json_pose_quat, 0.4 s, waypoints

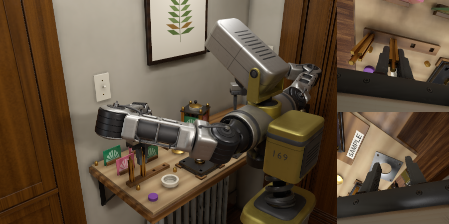R 319 -340 183, 0 0 -100, -71 -70 0, 48. L 418 202 96, 1 1 -100, -5 -100 -1, 15. Base. Camera -369 841 702, 66 -66 -37, -71 -70 -2
{"right": {"position": [0.319, -0.340, 0.183], "rotation": [0.001, 0.923, -0.386, 0.002], "gripper": 0.048}, "left": {"position": [0.418, 0.202, 0.096], "rotation": [0.003, -1.000, 0.024, -0.003], "gripper": 0.015}, "base": [0.000, 0.000, 0.000]}

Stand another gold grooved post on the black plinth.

{"left": {"position": [0.418, 0.202, 0.108], "gripper": 0.010}}
